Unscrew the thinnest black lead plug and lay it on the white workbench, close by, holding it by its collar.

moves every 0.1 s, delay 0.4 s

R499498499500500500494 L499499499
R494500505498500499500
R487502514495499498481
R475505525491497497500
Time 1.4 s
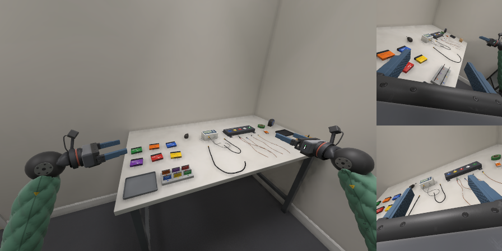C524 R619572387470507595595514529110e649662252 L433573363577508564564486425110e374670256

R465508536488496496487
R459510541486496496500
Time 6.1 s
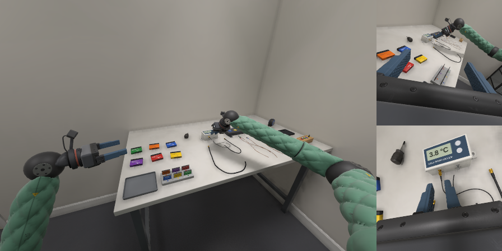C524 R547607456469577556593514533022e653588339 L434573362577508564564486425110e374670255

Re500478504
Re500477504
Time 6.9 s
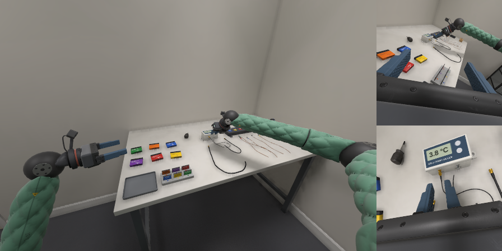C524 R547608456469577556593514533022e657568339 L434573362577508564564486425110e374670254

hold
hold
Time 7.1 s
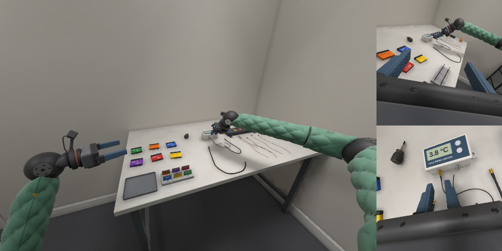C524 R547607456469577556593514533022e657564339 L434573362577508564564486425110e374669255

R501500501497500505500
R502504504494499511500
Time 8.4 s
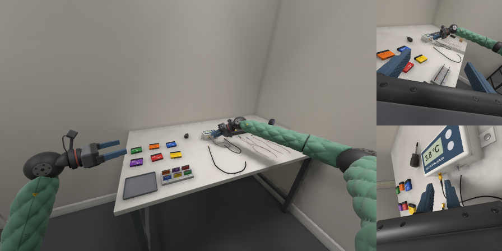C524 R547616462425559531566571524022e656578338 L434573362577509564564486425110e374670255

R499499499499500502500
hold
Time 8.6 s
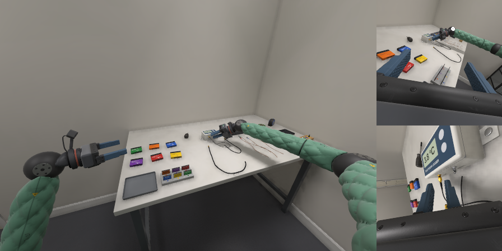C524 R546618463418550527555581519022e655583338 L434573362577509564564486425110e374669255

hold
hold
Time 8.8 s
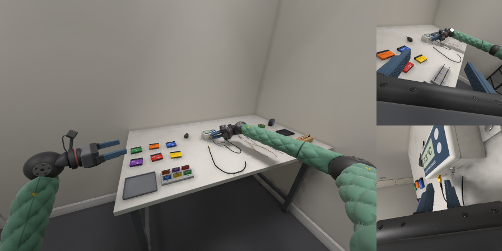C524 R545618463413544524548586516022e653587339 L434573362577509564564486425110e374669254

hold
R498498498
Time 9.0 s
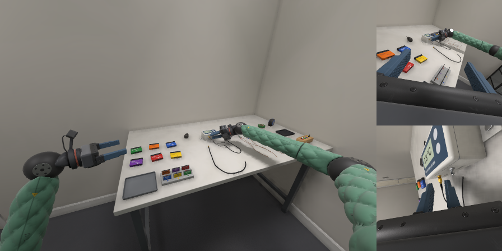C524 R545618464413543524547587515022e653587339 L434573362577508564564486425110e374670255

R497498498
hold
hold
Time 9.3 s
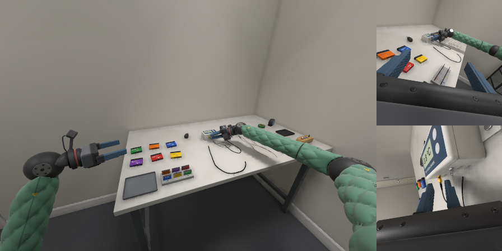C524 R545619464413543524547587515022e653587339 L434573362577509564564486425110e374669255

hold
R495502501
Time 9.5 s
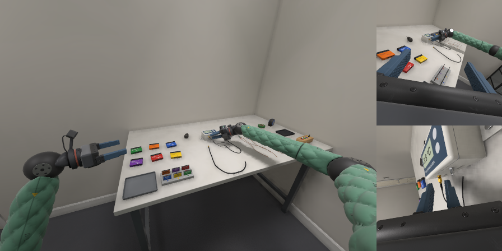C524 R545619463413543524547587515022e653587339 L434573362577509564564486425110e374669255

R491506503
R490507503
R492503502
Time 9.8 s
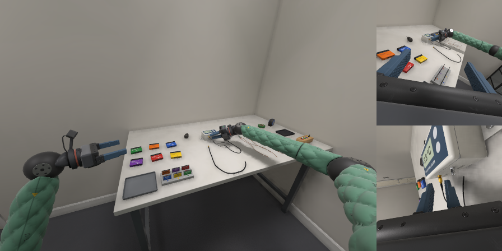C524 R545619463413543524547587515022e653587339 L434573362577509564564486425110e374669255

R496500500
R498498499500500500478
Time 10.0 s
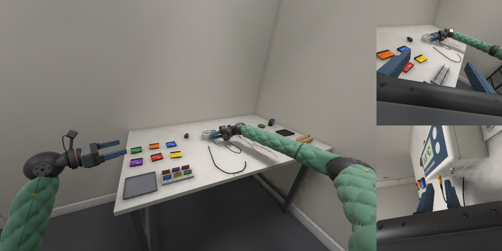C524 R543620464413543524547587515022e652588340 L434573362577509564564486425110e374670255

hold
hold
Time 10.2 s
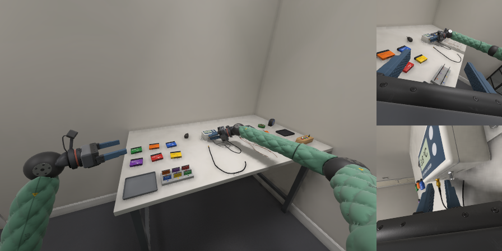C524 R542621465413543524547587515022e651589341 L434573362577509564564486425110e374669254

hold
R499499500501500499500
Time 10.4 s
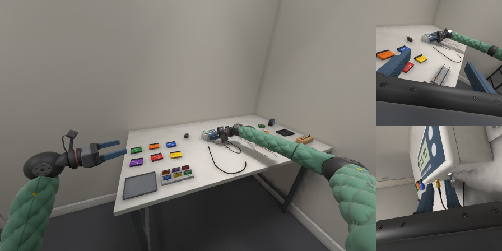C524 R541622465413543524547587515022e651589341 L434573362577509564564486425110e374669255

R499499500502500495500
R499499500503500491500
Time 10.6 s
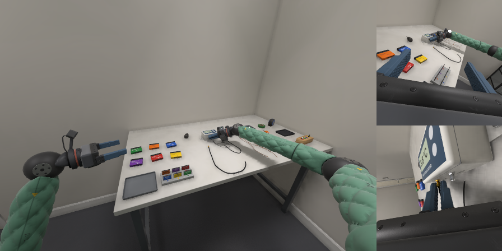C524 R541621465413543524547587515007e650589341 L434573362577508564564486425110e374669255

R500499500505500485500
R500500500507500480500
R500500499509500474500
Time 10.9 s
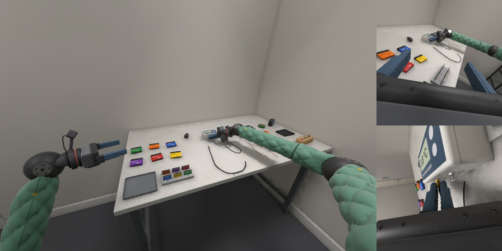C524 R541621465413544524548586516007e650588341 L434573362577508564564486425110e374670255

R500500499510500470500
R500500500511500467500
